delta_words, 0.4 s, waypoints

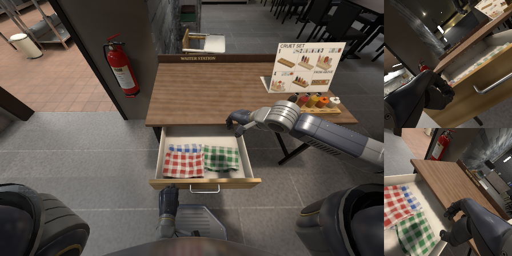R 179 490 335, 0 100 0, -41 0 91, 32, tips 15 23 124, 24 71 126, 7 70 125, -10 40 66, -21 40 59. L -75 679 136, 0 85 52, 0 52 -85, 0, tips 15 -44 123, 24 -49 125, 6 -49 125, -10 -40 64, -22 -39 57. Base. Head 0 54. Camera 1452, 0 81 58, 100 0 0

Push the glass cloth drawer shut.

R right 0 close 1t500500500i500500500m500500500r500500500l500500500 L right 6 down 61 away 6 tipaway 3t501500499i500501500m500500500r500499495l501498495 B500500500
